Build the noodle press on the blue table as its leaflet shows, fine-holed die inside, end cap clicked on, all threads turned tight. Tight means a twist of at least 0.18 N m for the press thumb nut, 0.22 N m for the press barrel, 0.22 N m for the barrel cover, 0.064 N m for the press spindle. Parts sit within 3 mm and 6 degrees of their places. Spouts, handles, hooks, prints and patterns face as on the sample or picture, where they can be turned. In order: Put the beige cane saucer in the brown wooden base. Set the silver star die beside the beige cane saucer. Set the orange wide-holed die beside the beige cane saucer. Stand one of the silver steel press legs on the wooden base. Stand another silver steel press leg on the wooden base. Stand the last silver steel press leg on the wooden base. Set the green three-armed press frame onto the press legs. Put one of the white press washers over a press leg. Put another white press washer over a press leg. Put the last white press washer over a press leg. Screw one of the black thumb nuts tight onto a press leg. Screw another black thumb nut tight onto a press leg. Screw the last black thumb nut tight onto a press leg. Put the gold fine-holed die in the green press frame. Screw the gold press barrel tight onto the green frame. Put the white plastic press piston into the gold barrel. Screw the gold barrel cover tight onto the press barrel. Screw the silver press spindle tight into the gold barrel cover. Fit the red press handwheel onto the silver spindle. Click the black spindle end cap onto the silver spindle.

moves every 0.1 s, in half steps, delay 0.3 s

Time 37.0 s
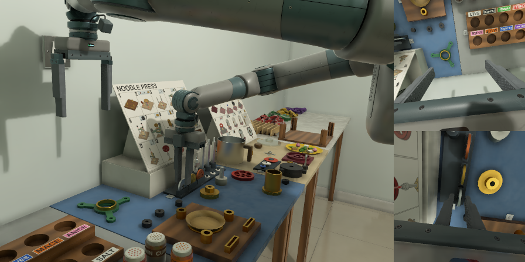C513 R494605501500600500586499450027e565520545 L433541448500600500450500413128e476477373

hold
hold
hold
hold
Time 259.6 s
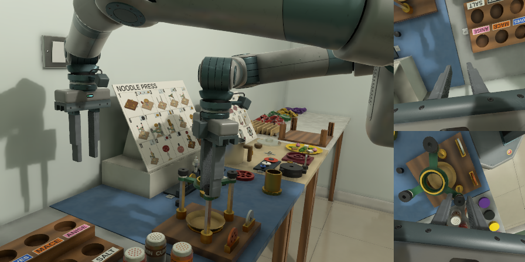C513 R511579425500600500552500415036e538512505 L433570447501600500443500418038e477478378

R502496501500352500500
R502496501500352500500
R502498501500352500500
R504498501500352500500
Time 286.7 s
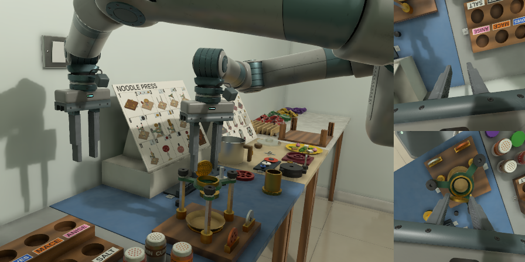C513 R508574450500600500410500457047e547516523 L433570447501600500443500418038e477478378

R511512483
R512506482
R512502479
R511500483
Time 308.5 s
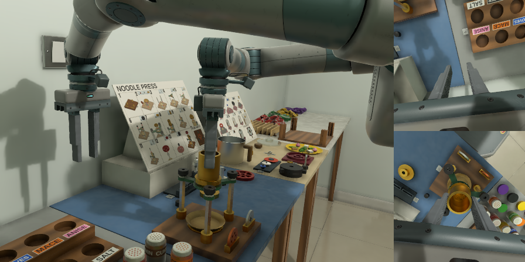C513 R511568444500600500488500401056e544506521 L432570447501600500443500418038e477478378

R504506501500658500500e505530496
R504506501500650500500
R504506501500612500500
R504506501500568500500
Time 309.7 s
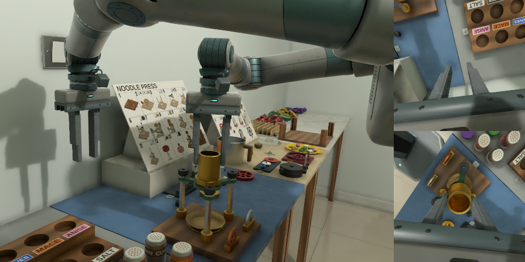C513 R511568444500600500400500498056e545514520 L433570447501600500443500418038e477478378

R503496499500494500500
R502496501500456500500
R502498501500414500500
R503498502500378500500
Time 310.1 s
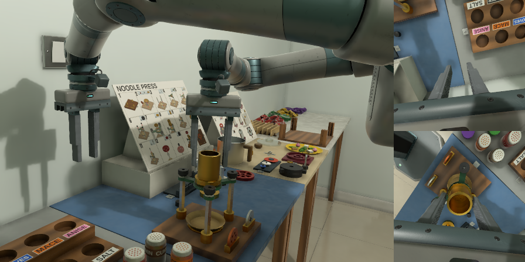C513 R511569443500600500400500498066e545514520 L433570447501600500443500418038e477478378

R503498502500360500500
R504498501500354500500e497472508
R504498501500352500500
R502496501500352500500
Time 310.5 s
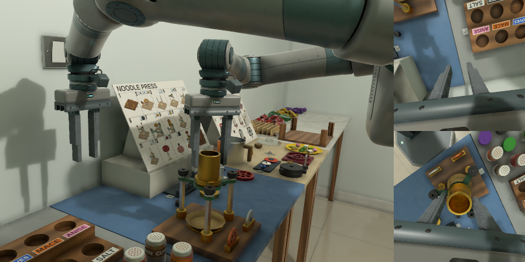C513 R511569444500600500410500456066e545513520 L432570447501600500443500418038e477478378

R503496499500350500500
R502496501500350500500
R502498501500350500500
R503498502500352500500
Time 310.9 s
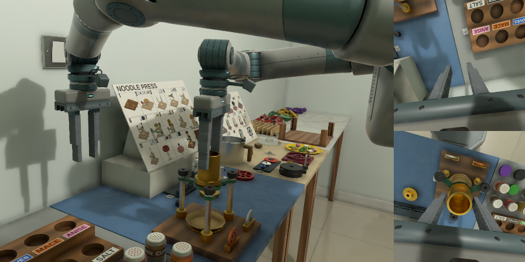C513 R511569444500600500467501406066e544508521 L433570447501600500443500418038e477478378

R504498501500352500500e499480504
R504498501500352500500
R503496499500350500500
R503498499500350500500
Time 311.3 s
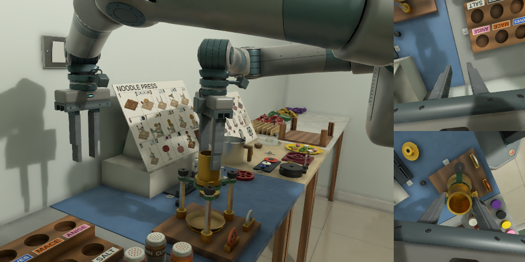C513 R511569444500600501544500410066e544506521 L433570447501600500443500418038e477478378

R503498499500350500500
R502498501500350500500
R502496501500350500500
R503496502500352500500e499482502
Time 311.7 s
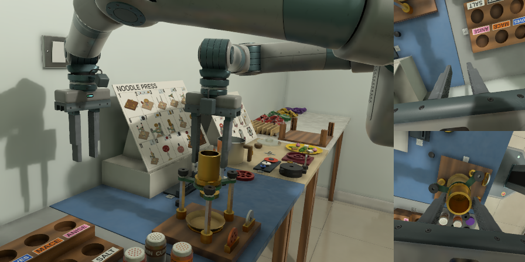C513 R511569444500600501591500460066e543502521 L433570447501600500443500418038e477478378

R503496502500352500500
R504498501498352499500
R503498499498350499500
R502498501499350502500
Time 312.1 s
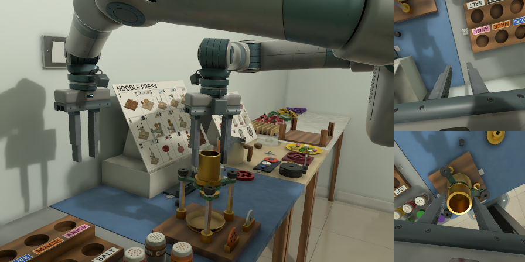C513 R511568444500600501593500537066e543500521 L432570447501600500443500418038e477478378

R502498501499350502500
R503498502499350502500
R504496501500352500500e501488503
R504496501500352500500
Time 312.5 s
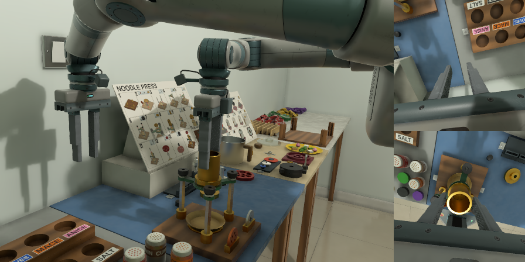C513 R511568443500600500530500595066e543498522 L433570447501600500443500418038e477478378

R503496499500358500500
R503498499500394500500
hold
hold
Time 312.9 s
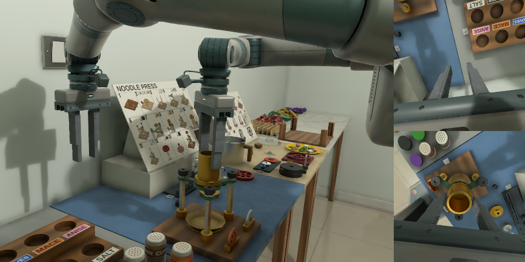C513 R511568444500600500453500588066e543496522 L433570447501600500443500418038e477478378

R503498502500492500469
hold
hold
hold
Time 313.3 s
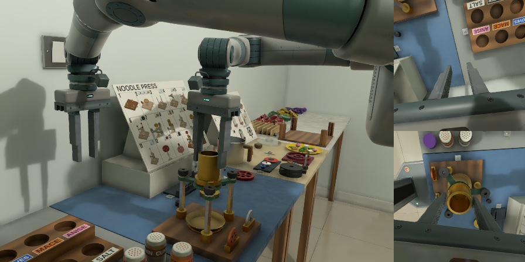C513 R511568443500600500425500566065e543496522 L432570447501600500443500418038e477478378

R504498501500502500500
R504502501500516500500
R504504501500536500500
R504506501500576500500
R504506501500612500500e502510504
R504506501500638500500
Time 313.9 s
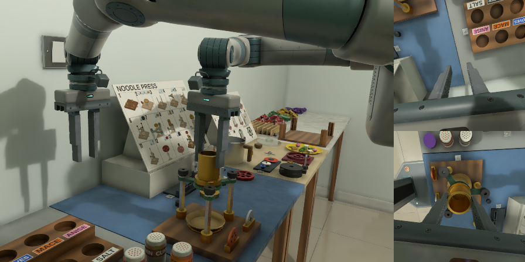C513 R511568444500600500426500567055e543496522 L432570447501600500443500418038e477478378

R504506501500650500500
R504506501500656500500
R503506502500658500500
R503506502500658500500
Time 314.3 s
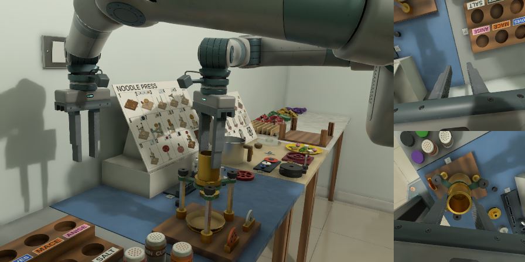C513 R511568444500600500456500590055e543496522 L433570447500600500443500418038e477478378

R503506502500658500500
R503506502500658500500e501516498
R503506502500658500500
R503506502500658500500
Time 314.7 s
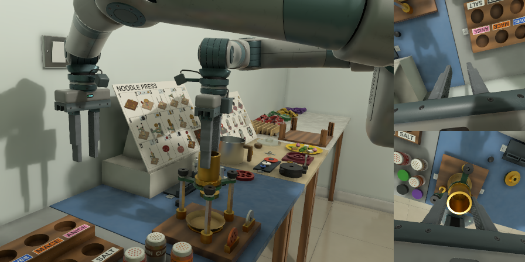C513 R511568443500600500535500594055e543498522 L433570447501600500443500418038e477478378

R503506502500658500500
R503506502500658500500
R503506502500658500500
R504506501500658500500
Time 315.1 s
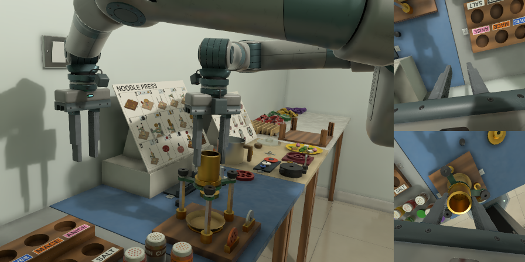C513 R511568443500600500593500538055e543500522 L433570447500600500443500418038e477478378

R504506501500658500500e503522499
R504506501500658500500
R504506501500658500500
R504506501500658500500
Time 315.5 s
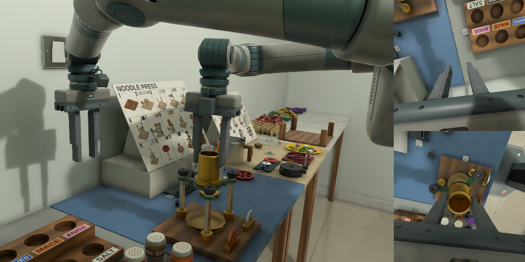C513 R511568443500600500585500448055e544504522 L433570447501600500443500418038e477478378

R504506501500658500500
R504506501500658500500
R504506501500658500500e503528495
R504506501500658500500
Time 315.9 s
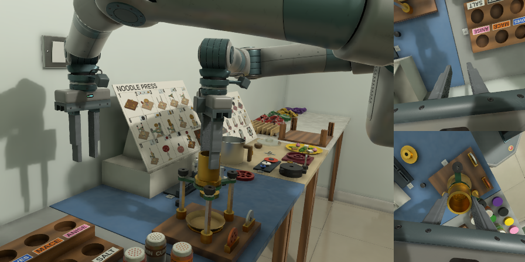C513 R511568443500600500529500404055e544506521 L433570447501600500443500418038e477478378

R504506501500658500500
R504506501500658500500
R504506501500650500500
R504506501500612500500
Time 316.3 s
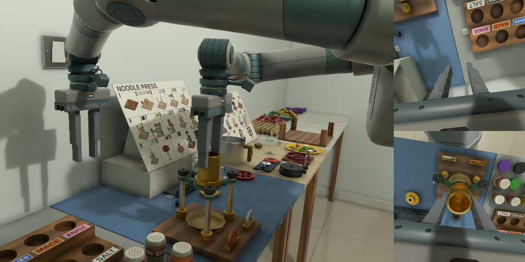C513 R511568444500600500441500420055e544510521 L433570447501600500443500418038e477478378

Re504516501
R504506501500530500500
hold
hold
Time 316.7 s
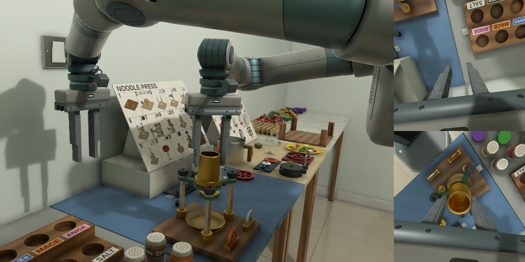C513 R511569444500600500401500485055e545515520 L433570447501600500443500418038e477478378

hold
R504506501500500500511
hold
hold
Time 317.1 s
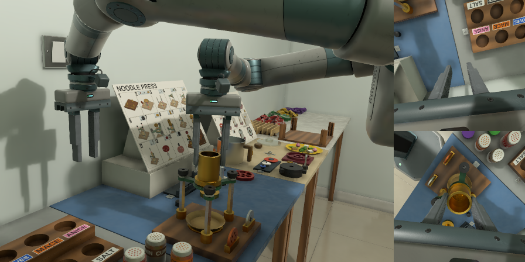C513 R511569444500600500400500497055e545515520 L433570447501600500443500418038e477478378

hold
R503498499500494500500
R503496499500456500500
R503496499500414500500
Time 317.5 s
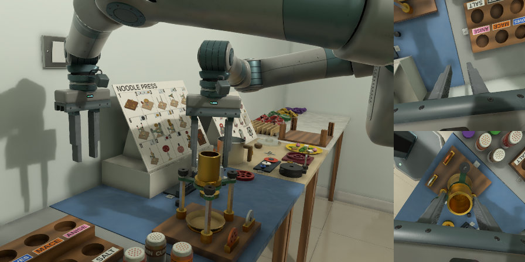C513 R511570444500600500400500497066e545515520 L432570447501600500443500418038e477478378

R502496501499378502500
R502498501499362502500
R503498502500354500500e497470508
R503498502500352500500
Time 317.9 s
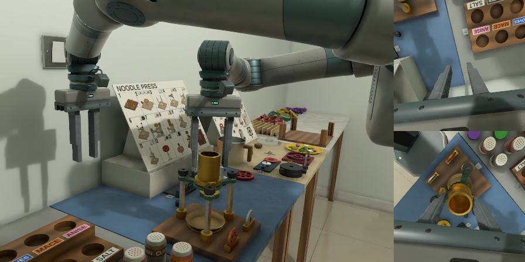C513 R511569443500600500402500481066e545515520 L433570447501600500443500418038e477478378

R503498502500350500500
R502496501500352500500
R503498499500352500500
R503496499500352500500
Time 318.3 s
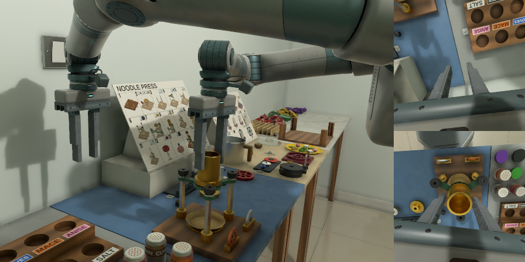C513 R511569444500600500441500419066e544510521 L433570447501600500443500418038e477478378

R503498499500350500500
R503496502500350500500
R503498502500350500500
R503496502500352500500e497478501
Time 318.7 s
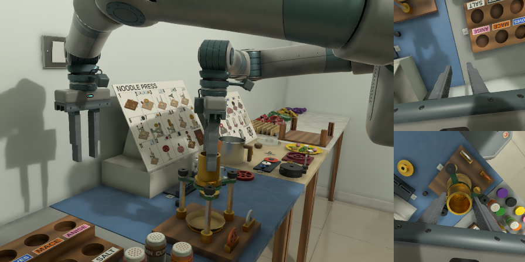C513 R511569443500600500516500401066e544507521 L433570447501600500443500418038e477478378

R503498499500352500500
R503496499500352500500
R503498499499350502500
R502498501499350502500
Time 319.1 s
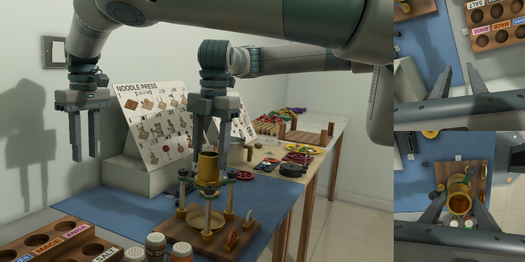C513 R511569444500600500582500442066e544504522 L433570447501600500443500418038e477478378

R503498502499350502500
R503498502500352500500
R504496501500352500500e499482502
R503496499500352500500
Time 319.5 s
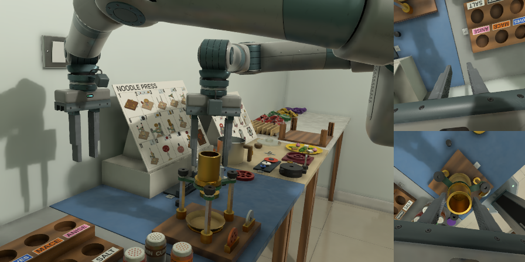C513 R511569443500600500600500508066e543501522 L432570447501600500443500418038e477478378

R503496499500350500500
R502498501500350500500
R502498501499350502500
R502498501499352502500
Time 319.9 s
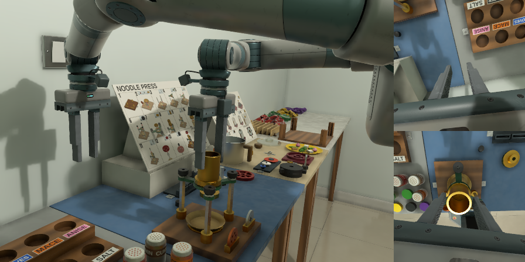C513 R511569444500600500565500576066e543499522 L433570447501600500443500418038e477478378

R504498501499352502500
R504496501500358500500
R504498501500394500500
hold
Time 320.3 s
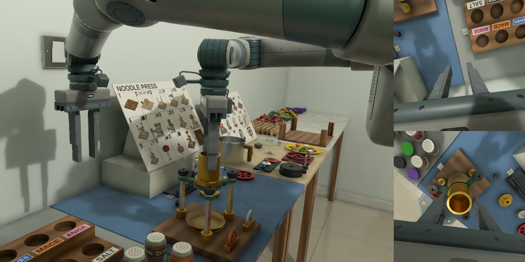C513 R511569443500600500481500598066e543497522 L433570447501600500443500418038e477478378

hold
R502498501500492500469
hold
hold
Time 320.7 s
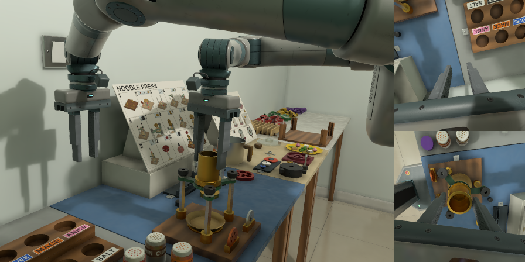C513 R511569443500600500429500571066e543496522 L433570447501600500443500418038e477478378

hold
R504498501500502500500
R504500501500516500500e500498500
R504504501500538500500
R504504501500576500500
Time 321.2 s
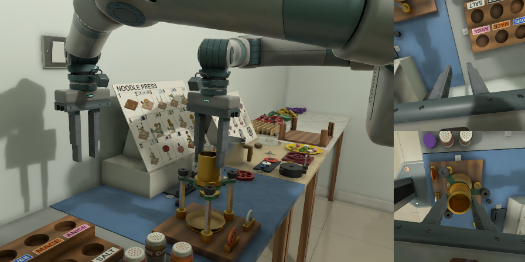C513 R511569444500600500425500566055e543496522 L433570447501600500443500418038e477478378

R504504501500612500500
R503506499500638500500
R503506499500650500500
R504504501500654500500e502516501
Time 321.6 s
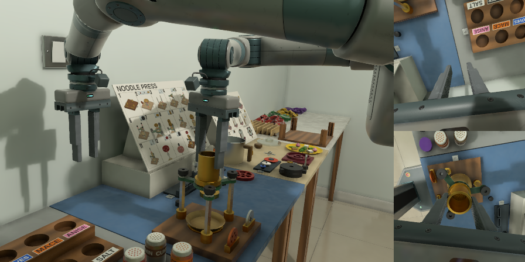C513 R511569444500600500436500577056e543496522 L433570447501600500443500418038e476477378

R503504502500656500500
R503504502500658500500
R503504502500658500500
R503504502500658500500
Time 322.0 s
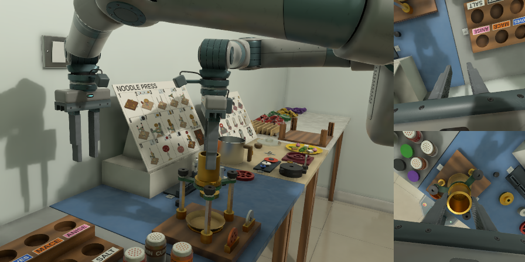C513 R511569443500600500505500600056e543498522 L433570447500600500443500418038e477478378

R503504502500658500500e501518498
R503504502500658500500
R503504502500658500500
R503504502500658500500
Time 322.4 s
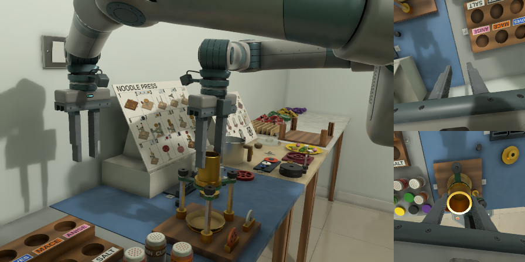C513 R511569443500600500570500572056e543500522 L433570447501600500443500418038e477478378

R503504502500658500500
R503504502500658500500
R503504502500658500500e503520499
R504504501500658500500
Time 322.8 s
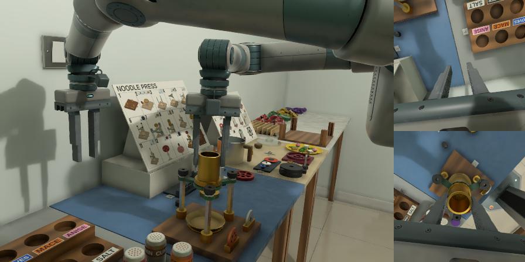C513 R511569443500600500599500486056e544502522 L433570447501600500443500418038e477478378

R504504501500658500500
R504504501500658500500
R504504501500658500500
R504504501500658500500
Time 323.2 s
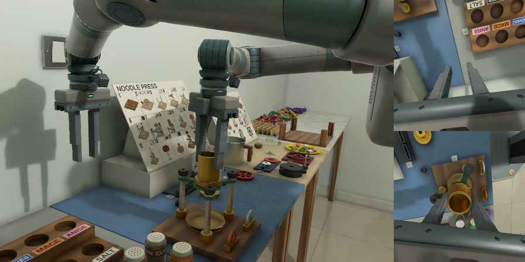C513 R511569443500600500557500418056e544505521 L433570447501600500443500418038e477478378

R504504501500658500500
R504504501500658500500e506530499
R504504501500658500500
R504504501500660500500
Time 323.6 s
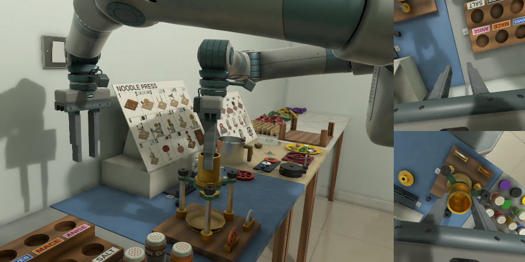C513 R511569444500600500488500401056e544509521 L433570447501600500443500418038e477478378

R504504501500654500500
R503504502500616500500
R504502501500570500500
hold
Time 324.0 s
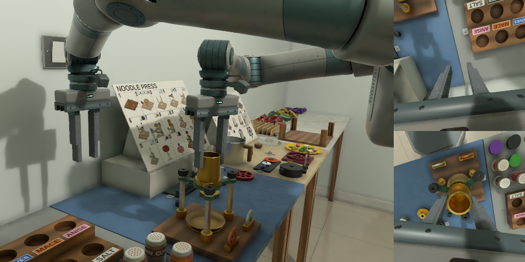C513 R511569443500600500414500449056e545513520 L433570447501600500443500418038e477478378

R503502502500514500500
hold
hold
R503500502500504500513
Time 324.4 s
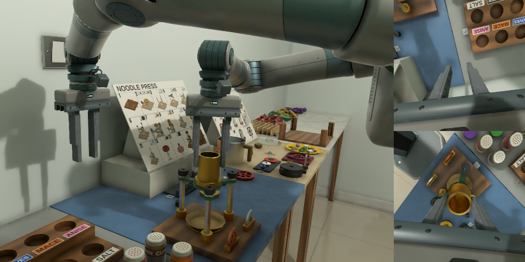C513 R511569443500600500400500494056e545516519 L432570447501600500443501418038e477478378

hold
hold
hold
R504498501
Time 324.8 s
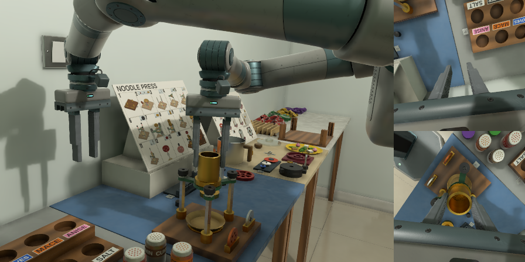C513 R511570443500600500400500497063e545517519 L433570447500600500443500418038e477478378

hold
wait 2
R503488499
R503476499e496478502
R503452499e490442508
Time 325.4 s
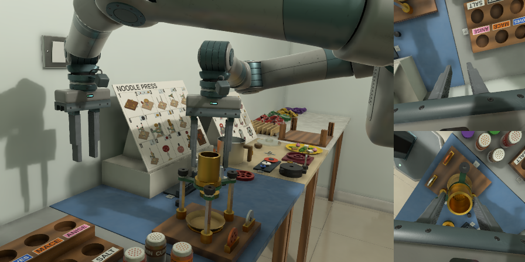C513 R511570444500600500400500498068e545517520 L433570447501600500443500418038e477478378

R503432502e489424512
R505420511500498500500e492410519
R508424524500498500464e501406530
R514460558500496500500e524438557
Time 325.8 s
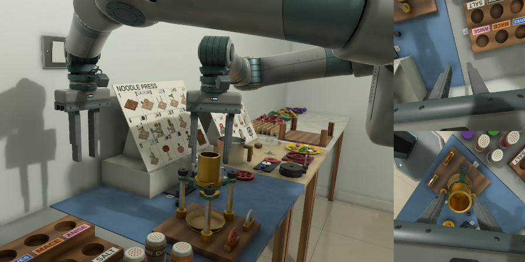C513 R511566443500600500400500498068e545514520 L432570447501600500443500418038e477478378

R520502591500494500500e547478583
R527536617e568516602
R530552630498494499500e579532604
R531558632500494500500e584534601
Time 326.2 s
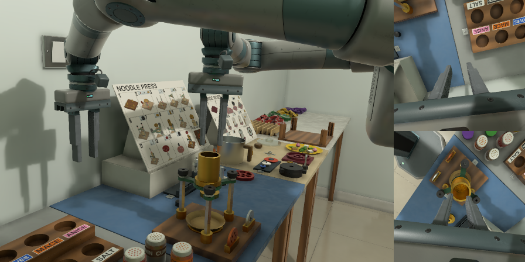C513 R512556446500600500400500497032e544500524 L432570447501600500443501418038e477478378

R531558632500492500500
R532560631500492500500
R531558632500492500500
R531560632501494498500
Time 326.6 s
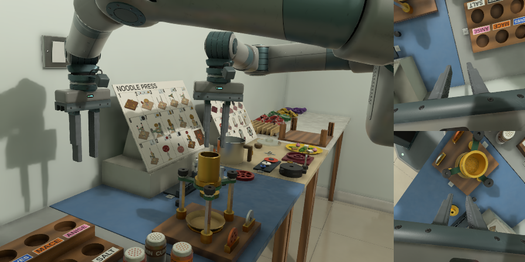C513 R515563465500600500400500494032e555503539 L433570447501600500443500418038e477478378

R528558633503494499500
R528560633503494499500
R529560631502494501500e596518558
R529560631500494500500e598514555
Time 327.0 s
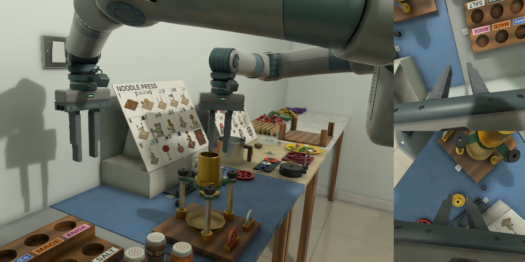C513 R520573488500600499401500489032e570508553 L433570447500600500443500418038e477478378

R529558631500492500500e594508550
R529556628
R527552620502494501500
R522542595502494501500
